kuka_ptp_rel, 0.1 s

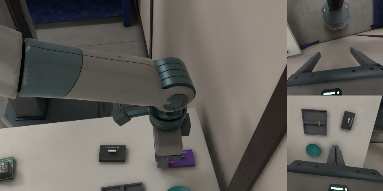R joints 0 86 -23 98 -98 68 -171, 413 -646 22, 0 0 -100, -1 100 0, 4. L joints 136 -1 -120 110 132 -54 85, 434 -84 314, 0 0 -100, 0 100 0, 128. Torso joints 745. Camera 360 -995 684, 2 63 -78, 100 -3 0

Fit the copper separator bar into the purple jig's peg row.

R: GRIP(6.3)
